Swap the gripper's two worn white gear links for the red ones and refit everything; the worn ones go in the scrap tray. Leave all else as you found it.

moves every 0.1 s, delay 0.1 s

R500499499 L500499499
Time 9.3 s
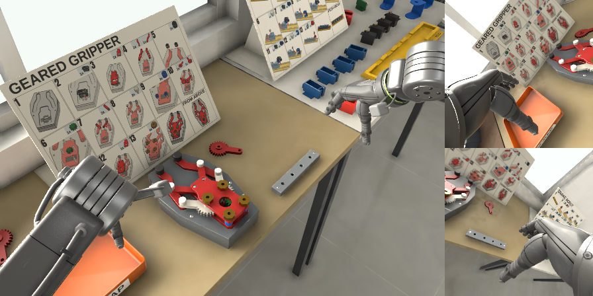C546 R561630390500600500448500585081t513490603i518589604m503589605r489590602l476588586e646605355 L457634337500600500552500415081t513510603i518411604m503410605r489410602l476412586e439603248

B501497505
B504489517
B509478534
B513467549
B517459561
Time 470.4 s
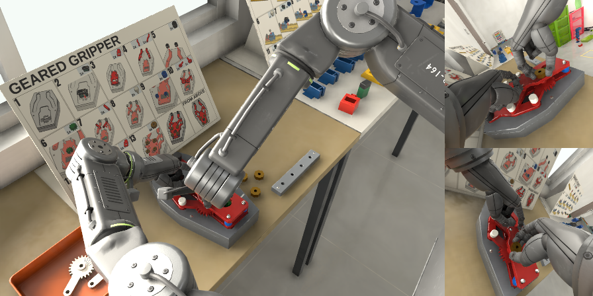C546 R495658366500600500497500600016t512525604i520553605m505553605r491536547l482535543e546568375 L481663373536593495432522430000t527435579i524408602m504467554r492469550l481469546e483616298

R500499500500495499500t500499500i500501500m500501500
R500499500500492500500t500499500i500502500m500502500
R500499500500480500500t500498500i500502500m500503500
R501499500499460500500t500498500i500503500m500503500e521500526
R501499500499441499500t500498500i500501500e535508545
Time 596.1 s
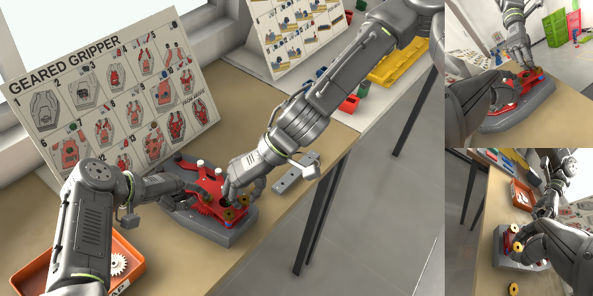C546 R513658364502600500400502495015t511525604i520553605m505554605r492534548l482534543e588582409 L483660359536593495432522430000t527435579i524407601m504467554r492469550l481469546e471614277

R499500500501575501500e447506486 Li497510503
R499500499501577501500t503511497e430479468
R500500499502578501500t502508498r499501499e422456449
R500500500503578500500t501504499i500499500m500497500r499501500l500500501e423444432
R501500501503578499500t501504499m500498500r500500501e432443420 Li497509503
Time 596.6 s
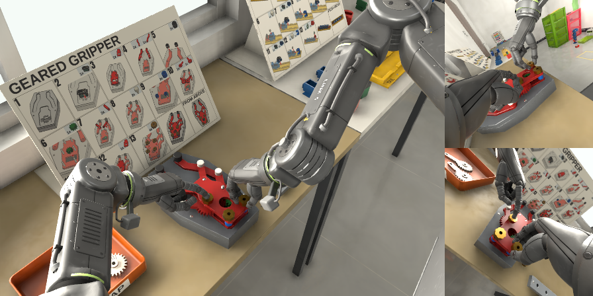C546 R512658364501600498446502584010t512528604i520550604m505552604r491536547l482535543e564574397 L483660359536593495432522430000t527435579i524407602m504467554r492469550l481469546e471613277

R501499501503564499500t501502500i500501501r500499502l500499502e451457431
R501499500502541500500t501502500i500502501r500499503l500499502
Rt501502500r500499503l500499503
R501500500501506500500t501500500i500502500m500498499r500500503
R501500500i500501500r500500503l501499503 Li497511504
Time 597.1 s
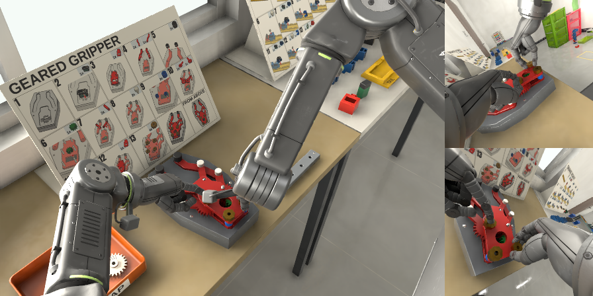C546 R512658364500600500500500600014t512526605i520552605m505553606r491534551l482534546e552563379 L483661358536593495432522430000t527435579i524407601m504467554r492469550l481469546e471613277

hold
Rm500498500l500500501
R501500500500498500500t500501500m500499500r500500499l500500499
R501500500500496500500t499500500i500501500m500500499
R501500500500493500500t500499500m500501500l500500499 Li497510503
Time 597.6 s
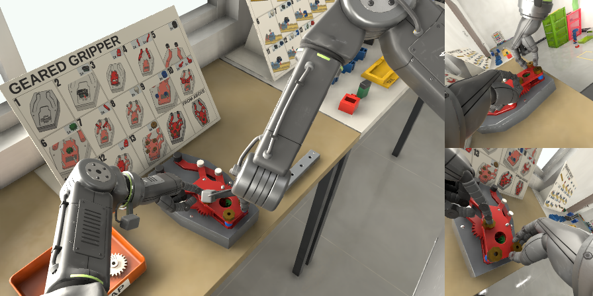C546 R513658364500600500498500600018t513524605i520554606m505555606r491534552l482533547e552563379 L483660358536593495432522430000t527435579i524407602m504467554r492469550l481469546e471613277

R501499500500485500500t500498500i500502500m500502500
R501498500500466500500t500498500i500503500m500503500
R500498500500446500500t500496500i500505500m500504500e530497528
R501498500500431500500i500503500m500502500r500500502l500500501e544505543
R502499499499425500500t500498500r500499502e561526561
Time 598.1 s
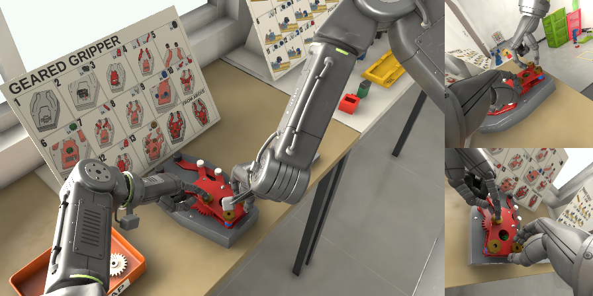C546 R512657365501600500451500587026t513520605i521559606m505559606r492534552l482533547e560562386 L483660358536593495432522430000t527435579i524407602m504467554r492469550l481469546e471613277

R502499499499423500500r500499502l501499502e574545569 Li498510503
R502499500499423501500t500501500r500500502l500500501e580558564
R502499502500425502500l500500501e576557550
R502499503500427502500i499500500l500500501e557535529
R501499502499435502500 Li497510502
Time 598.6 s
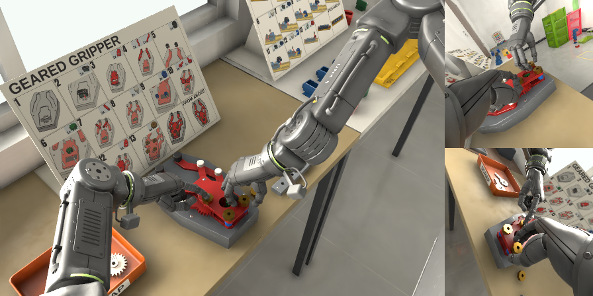C546 R513658364503600501400503500026t513520605i520559606m505559606r492534555l482533549e587580408 L483660359536593495432522430000t527435579i525408602m504467554r492469550l481469546e471613277

R498498502499443503500e511497501
R496498501498451503500e505512504
R496498501499450502500e504542510
R498499500498443501500e497554510 Li497511503
R501500500498435500500
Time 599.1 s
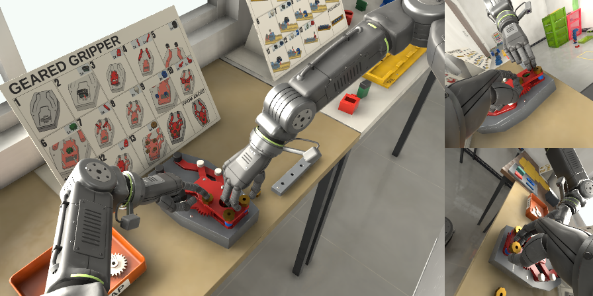C546 R513658365502600502434503425026t513520605i520559606m505559606r492534555l482533549e590588411 L483660359536593495432522430000t527435579i524408601m504467554r492469550l481469546e471613277

R501500499498428501500 Li497510503
R500500497498424500500e453523489
R500501497498422500500m500501500e442504481
R500500497498430499500e441487476 Li497510504
R500500498499453500500
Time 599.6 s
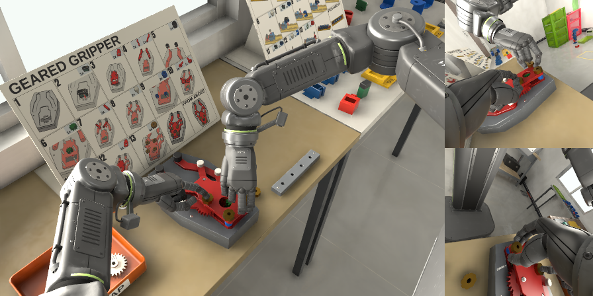C546 R513658365500600500520500402026t513520605i520559606m505558605r492534555l482533550e574596407 L483660359536593495432522430000t527435579i525407602m504467554r492469550l481469546e471613277

R500499499500475499500m500501500 Li496511504
Rt499500499
hold
Li497510503
Rt500502500i500498500m500498500
